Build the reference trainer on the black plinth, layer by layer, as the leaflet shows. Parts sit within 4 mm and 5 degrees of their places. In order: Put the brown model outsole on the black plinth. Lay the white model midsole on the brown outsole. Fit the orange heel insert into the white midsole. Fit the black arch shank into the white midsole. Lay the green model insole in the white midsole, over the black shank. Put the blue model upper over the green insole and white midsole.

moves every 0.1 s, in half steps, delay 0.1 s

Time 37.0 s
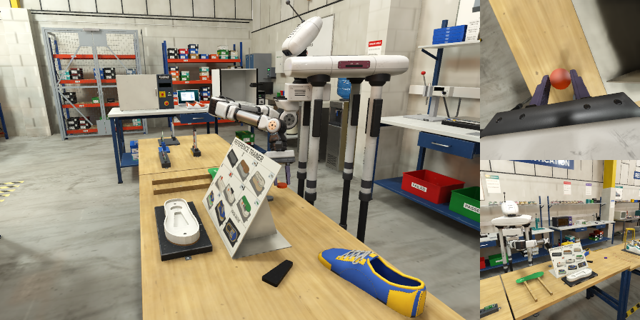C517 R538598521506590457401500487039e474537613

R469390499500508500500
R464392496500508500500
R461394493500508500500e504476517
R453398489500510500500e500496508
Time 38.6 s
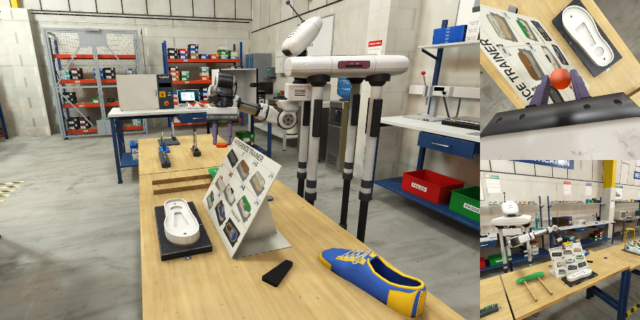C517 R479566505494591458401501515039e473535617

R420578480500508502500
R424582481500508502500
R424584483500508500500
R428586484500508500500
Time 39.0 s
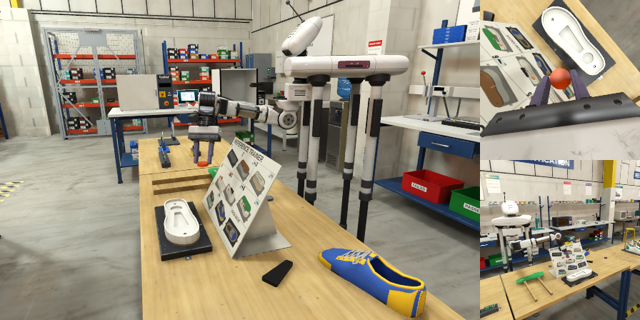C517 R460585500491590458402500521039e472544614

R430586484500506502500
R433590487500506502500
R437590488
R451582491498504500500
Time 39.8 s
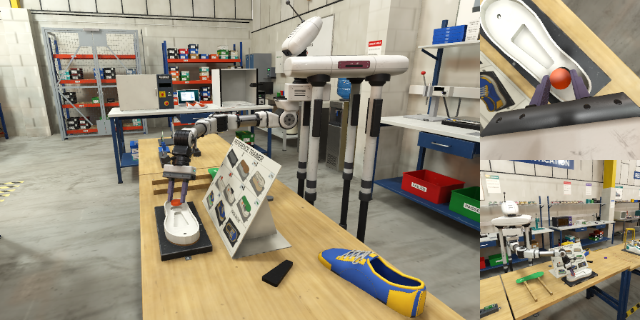C517 R441614496489590458403501526039e473561608

hold
hold
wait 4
R500502500
R500504500502500500500
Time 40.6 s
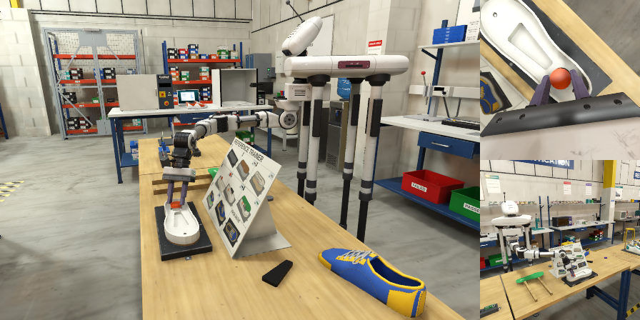C517 R440615496489590458403500526039e473561608

R500508500
R500508498
R500510498
R500510500
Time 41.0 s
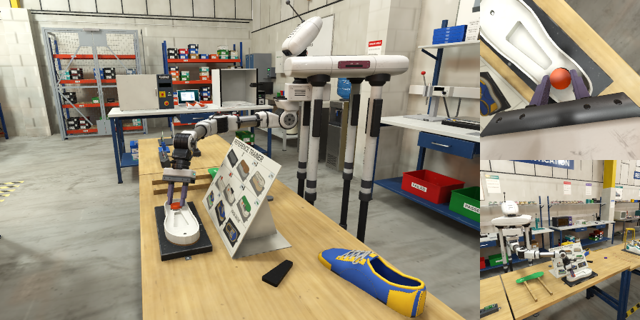C517 R441616496489591459403500526039e473561607

R500508500500500502510
R500504500500500502508
R500500500
hold
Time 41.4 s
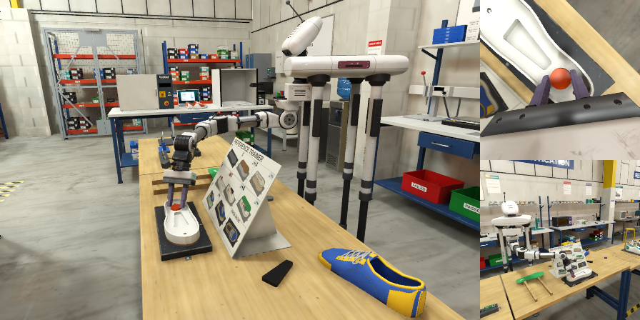C517 R440617496488590459403499526039e473562607

hold
hold
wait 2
R500494500
R500488500
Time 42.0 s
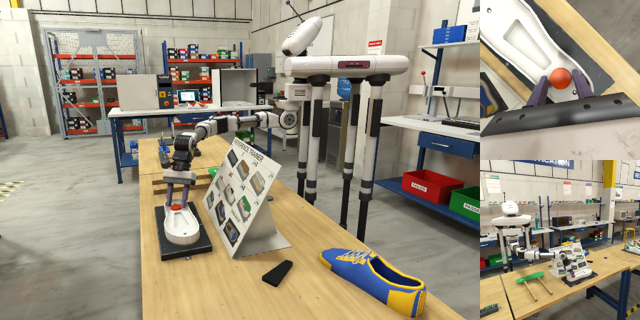C517 R440617496488590459403499526047e473562607

R499488494
R498492491
R498496491
hold
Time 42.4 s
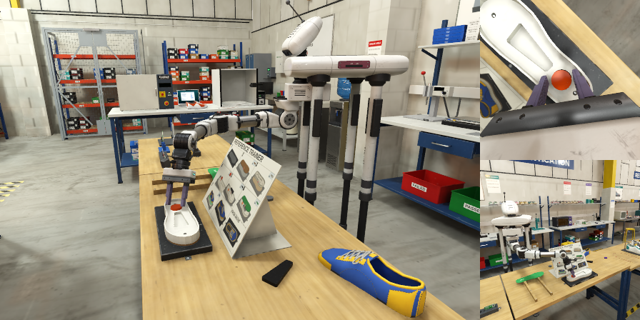C517 R440615495488590459403499526047e473561606

hold
R500500500500500500467
hold
hold
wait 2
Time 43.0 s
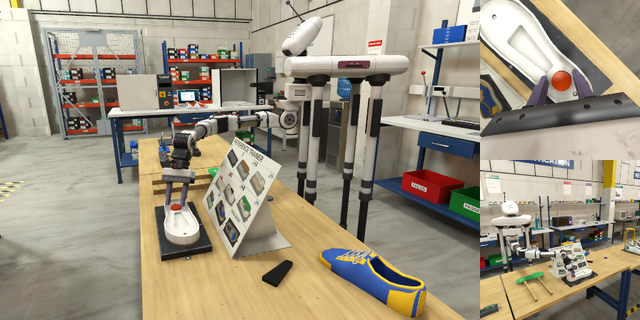C517 R440615495488590459403499526028e473561606

hold
hold
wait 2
R500506500
R500514500
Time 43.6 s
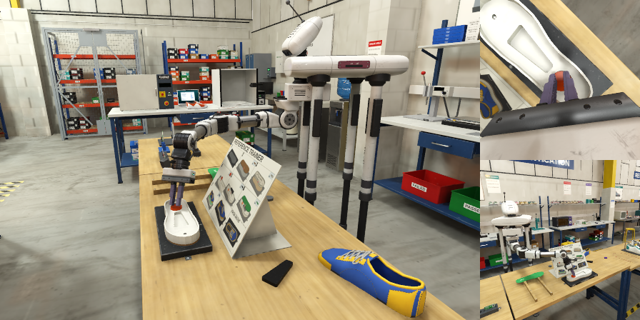C517 R440615495488590459403499526014e473561606

R500518500
R500524500
R500530500
R500538500
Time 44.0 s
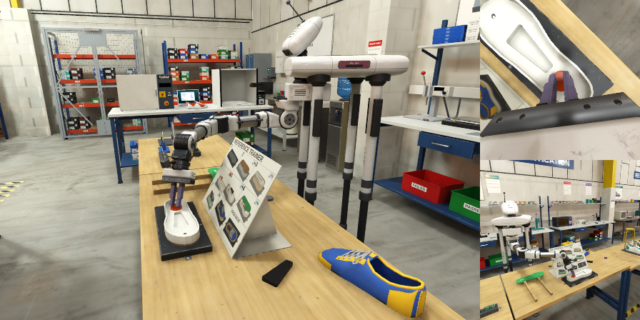C517 R440616495488590458403499526014e473562606

R500542502
R500536500
hold
hold
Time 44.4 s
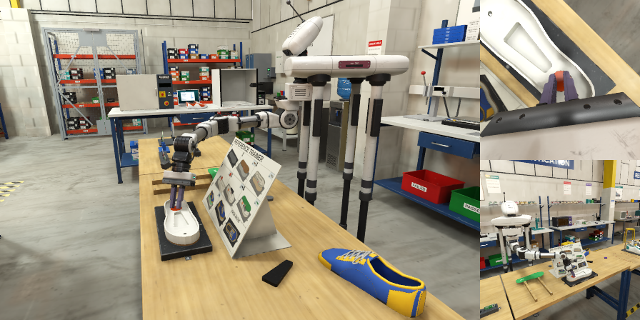C517 R440618495488590457403499526014e473563606

R500530502
R501520504
R502502509
R503484513
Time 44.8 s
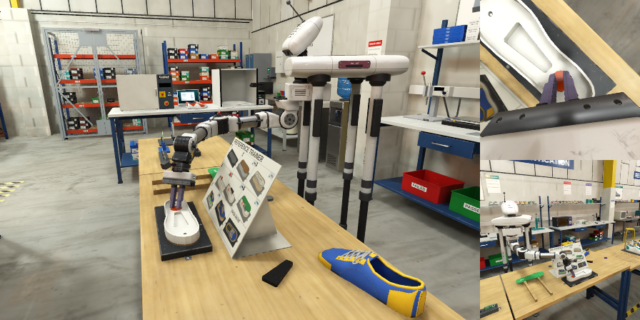C517 R440618495488590458403499526014e473562607

R502466519502502498500
R502454527502502498540
R500454553503506497540e484482552
R498458582504510493540
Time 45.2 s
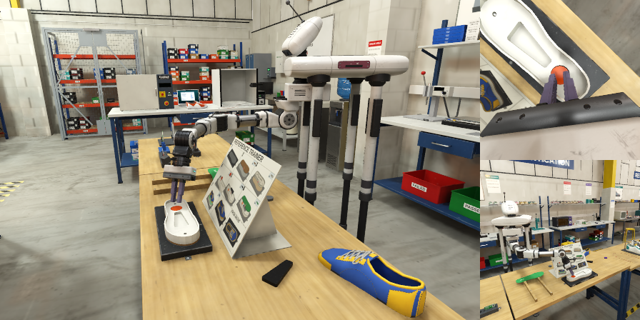C517 R441611500488591459404500527014e471558613

R494460599504514493540
R494466605504516491539
R494468607504518491500
R494470609505516489500
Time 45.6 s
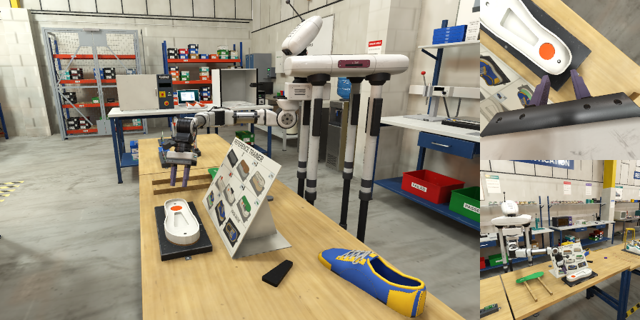C517 R440603520489592463407504537055e468554632

R494472609506516491500
R493472611506516491500
R494472609506516491500
R494472609504514493500
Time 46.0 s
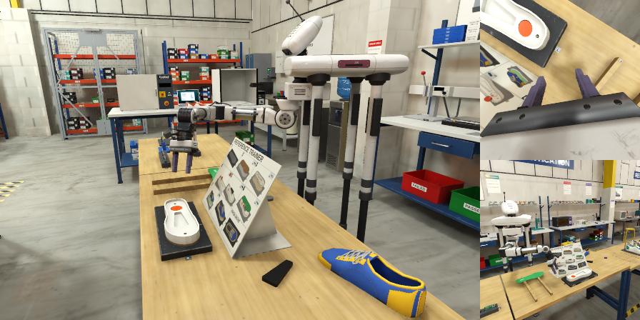C517 R438596546491594468413508549058e469550651

R494472609504514493500
R494470609504514493500
R496470608506514493500
R496472608506514493500
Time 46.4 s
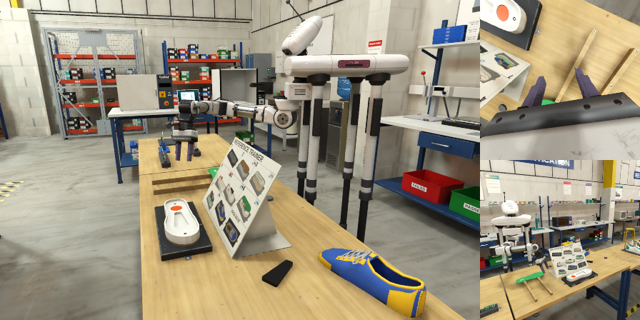C517 R437591566492595470419511557058e475547669

R494470607506516493500
R494470609506516493500
R494470607506514493500
R494470607505514495500
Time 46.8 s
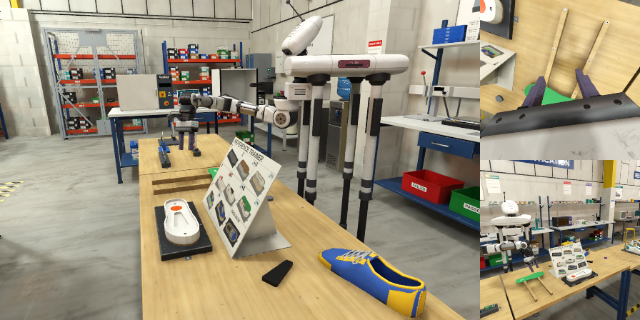C517 R436585589493597475426512566058e483543684

R494470607503514495500e542494557
R494470607503516495500
R494470607506516493500
R494468607508516494500
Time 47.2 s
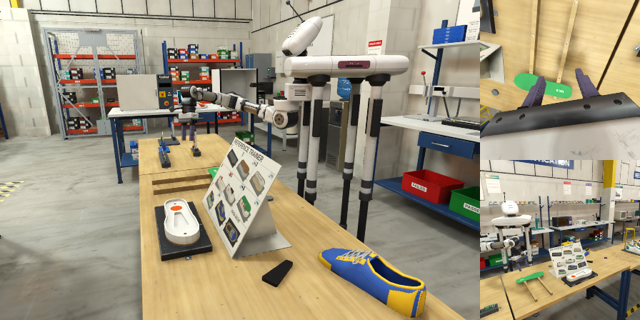C517 R434578614494598479435512575058e492541696

R496468608508518494500
R496470608505520495500
R494472607505520495500
R493472603508520494500
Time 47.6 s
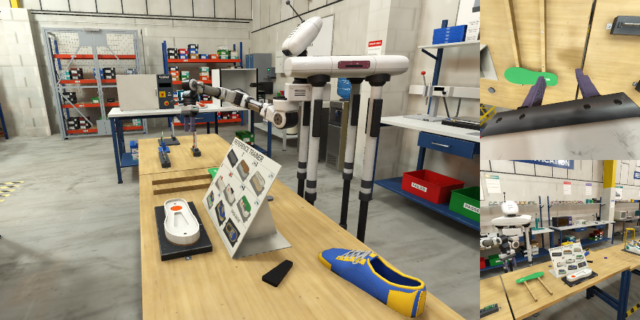C517 R433571637495599483447512584058e501538704

R495476587507516495500
R497482567505512497500
R498490543
R499496522502504498500
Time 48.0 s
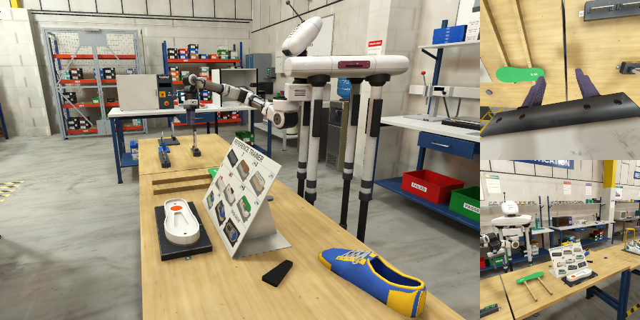C517 R432567651497599487455510589058e507535707

R499500506
hold
hold
R500500500
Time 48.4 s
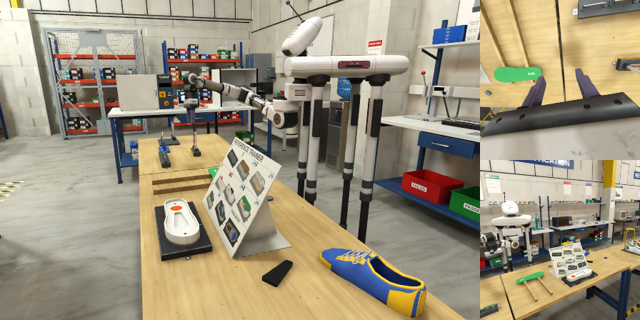C517 R432567652497599488456509589058e507535707

hold
B499501501
B499503502
B499506503
B498508504
B498510505
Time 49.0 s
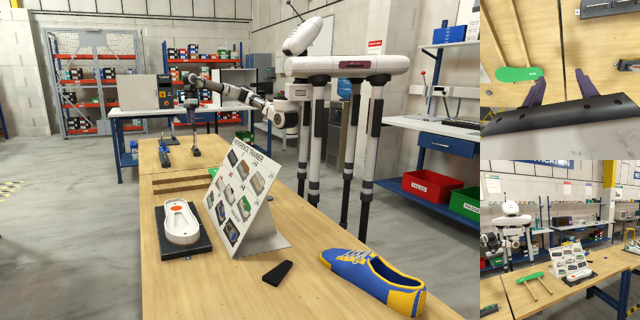C517 R433567649497599488455510589058e506535704

B497512506
B497514507
B496517508
B496519510
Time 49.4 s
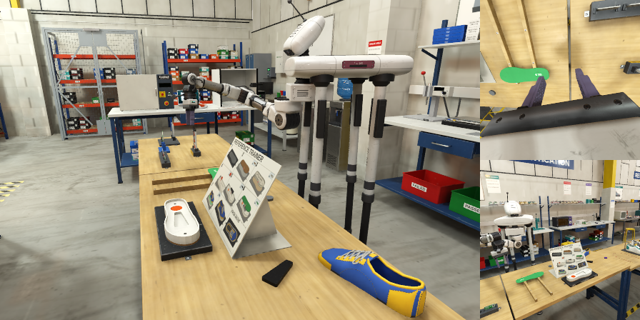C517 R433567638497599488453510588058e506535696

B495521511
B495523512
B495525512
B494527514
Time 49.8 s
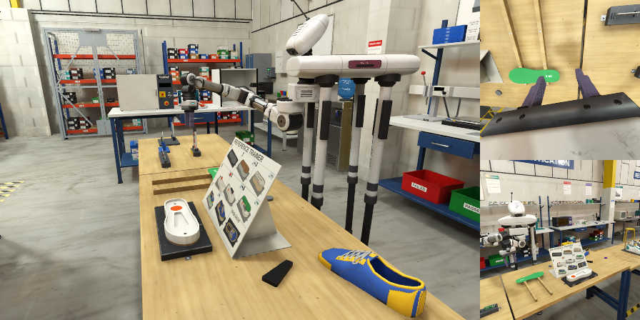C517 R435567623498599488450510586058e505535683

B493528515
B493530516
B493532516
B492534517
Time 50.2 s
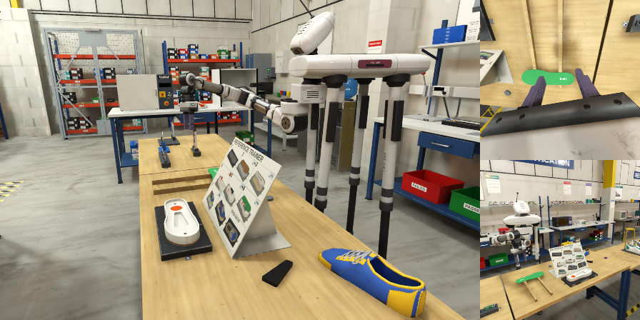C517 R438567603498599488446510584058e506535665

B492536518
B492537519
B491538520
B490539521
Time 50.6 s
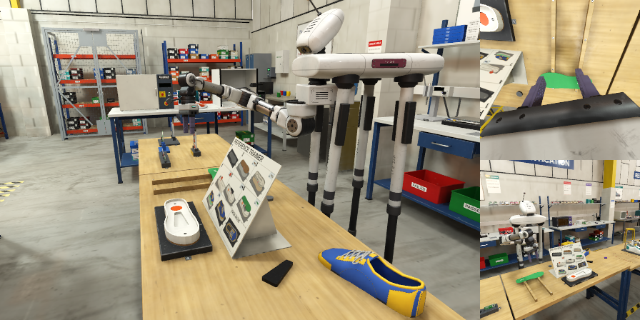C517 R442567577499599488442509581058e507535643

B490541521
B490542521
B490544522
B490544523
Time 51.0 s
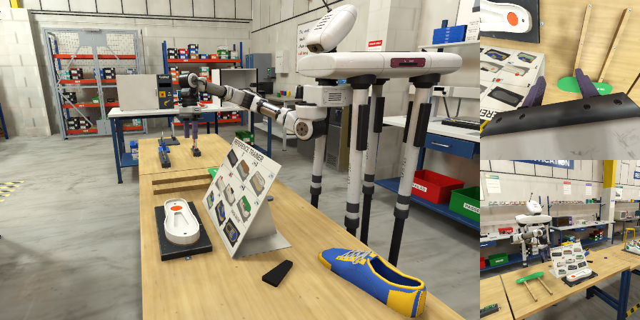C517 R449567548500599488437509577058e510535618

B490545523
B489546524
B489547524
B489547524
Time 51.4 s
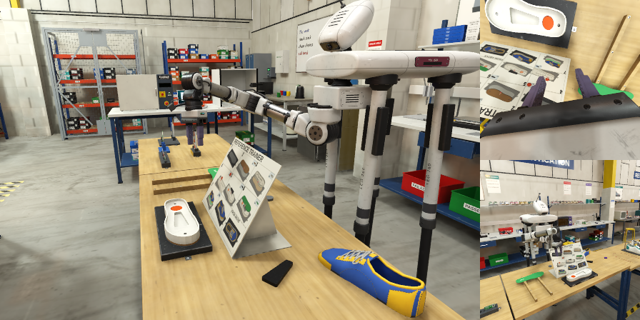C517 R459567518501599488432509572058e515535591

B489547524
B489547525
B489548525
B488548525
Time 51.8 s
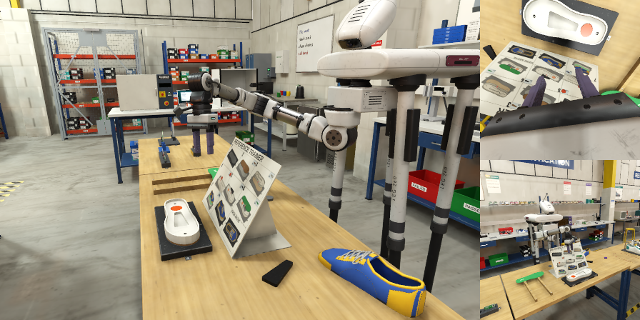C517 R472567486501599488427509567058e521535564

B488548524
B489548524
B489548525
B489548525
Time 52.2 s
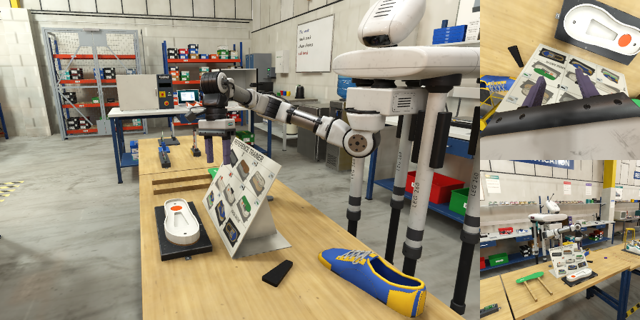C517 R486567456502599488422509562058e531535537

B489547524
B489546524
B489546524
B489545523
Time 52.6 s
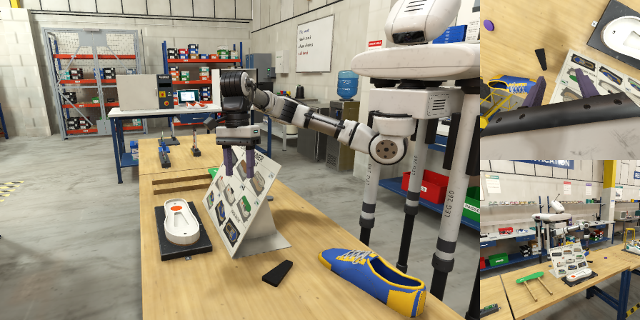C517 R503567427503599488418509556058e541535511

B490545522
B490544522
B490542522
B490541522
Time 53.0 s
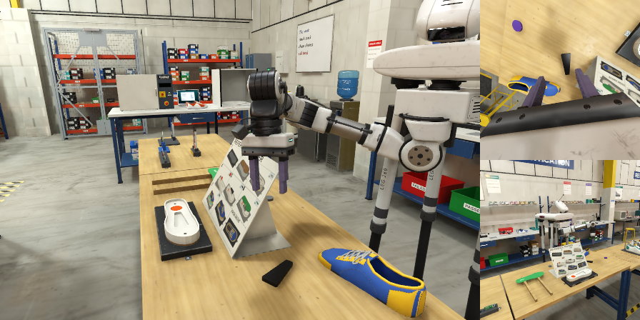C517 R520567402504599488414509551058e553535488

B491540521
B491539520
B491537519
B491536518
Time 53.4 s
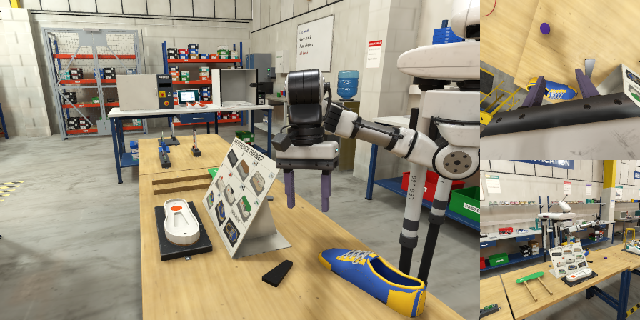C517 R537567380505599489412509546058e564535468

B492534517
B493533517
B493531516
B493529515
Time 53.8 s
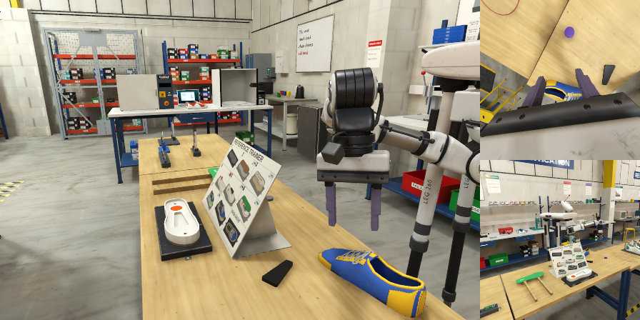C517 R552567362505599489409509541058e575535451

B494527514
B495525513
B495524512
B495522511
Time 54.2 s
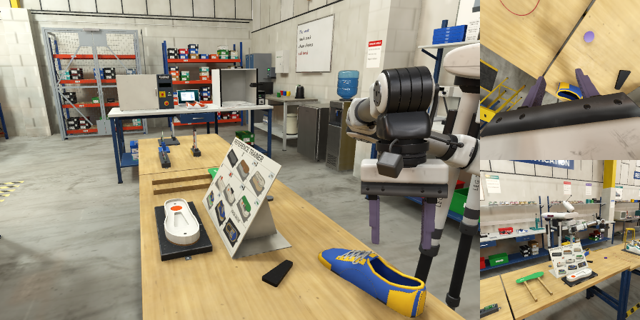C517 R566567347506599489408509537058e584535439

B495519510
B496517509
B497515508
B498513507
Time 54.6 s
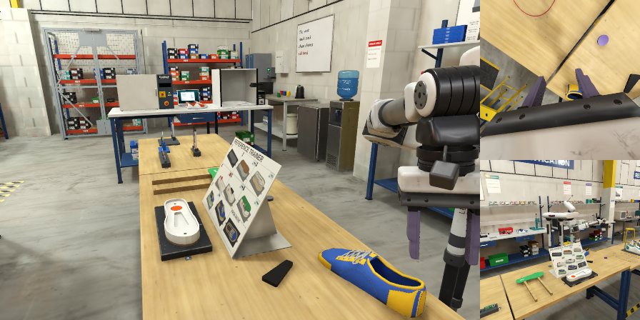C517 R574567339506599489407509535058e591535431

B498511505
B498508504
B498506503
B499504502
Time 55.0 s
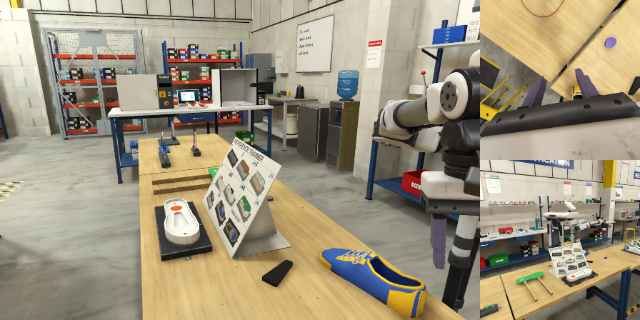C517 R578567335506599489406509534058e594535427

hold
hold
hold
hold
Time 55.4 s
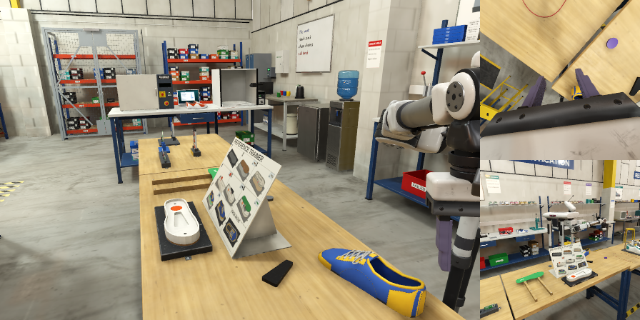C517 R578567335506599489406509534058e594535426

hold
R494504509
R486512522500502500500
R471524543503506501500
R460534560503508501500
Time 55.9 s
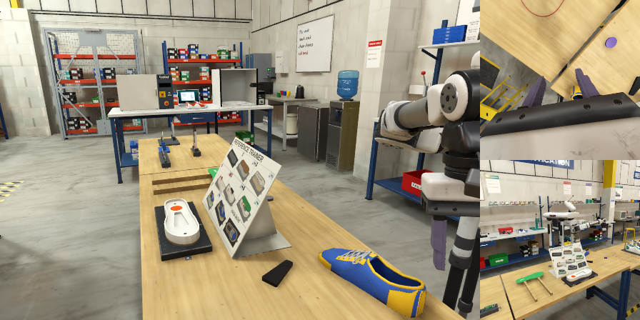C517 R575569340506599490407509536058e595536430

R450542574506510501500
R446548581506510501500
R444550583504510502500
R444550583503510501500
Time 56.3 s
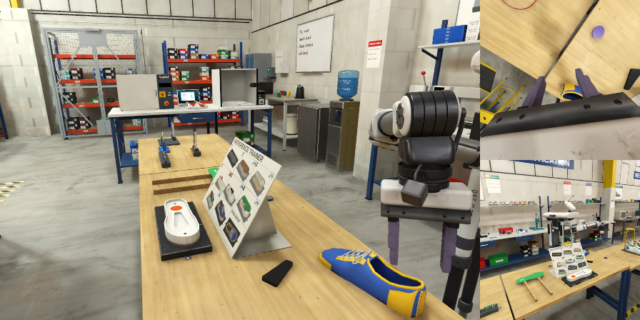C517 R566578354505600492409507542058e597541441

R445550584503510501500
R445550584504508502500
R444548583504508502500
R444548583504508502500
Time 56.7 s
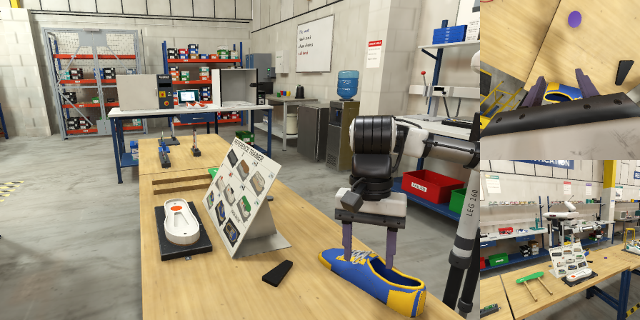C517 R554588371503600494412506547058e600546451

R445548584504508502500
R447548586504508502500
R444546585503508501500
R444546585504510502500
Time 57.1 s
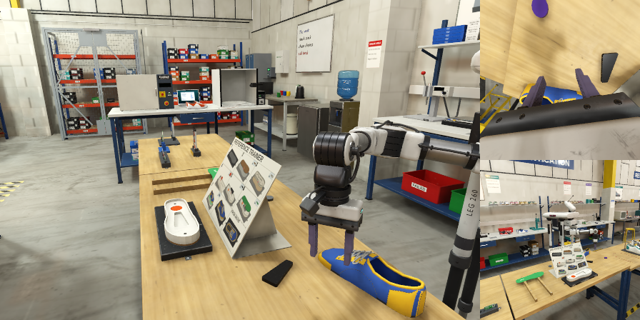C517 R543598389502600496415504553058e603551457

R444544585504510502500
R445546584504510502500
R447548579504508502500
R450550574504508502500
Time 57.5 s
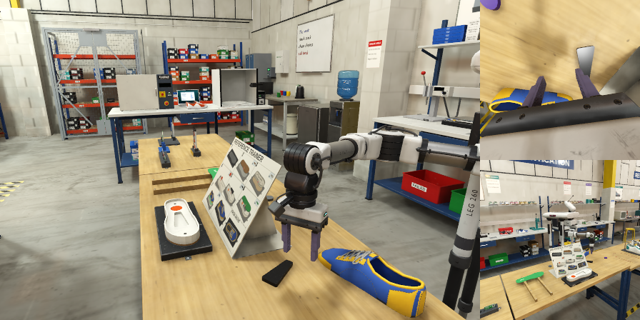C517 R531608406501600498419502559058e604555459

R463546556504506502500
R478542536
R488528515501502502500
R496516505
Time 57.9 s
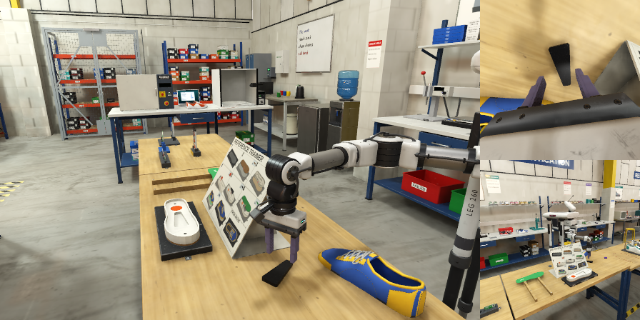C517 R524617416500600500421500561058e604559459

R500508500
hold
hold
hold
